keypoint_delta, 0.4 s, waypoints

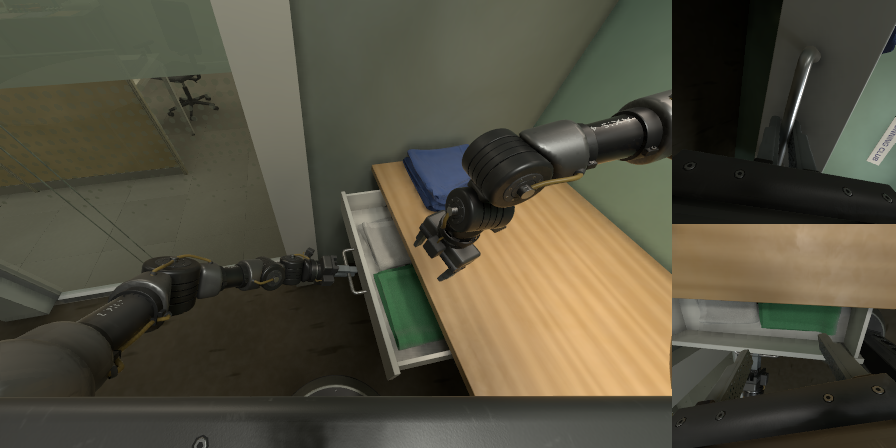R 220 494 289, -2 99 14, 43 13 -89, 83. L 53 737 383, 91 37 17, 36 -93 7, 12. Base. Head 0 52. Camera 1496, 0 78 62, 100 0 0

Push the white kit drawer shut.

R534485509489495509508502505 L535500506496511501504489503 B500500500
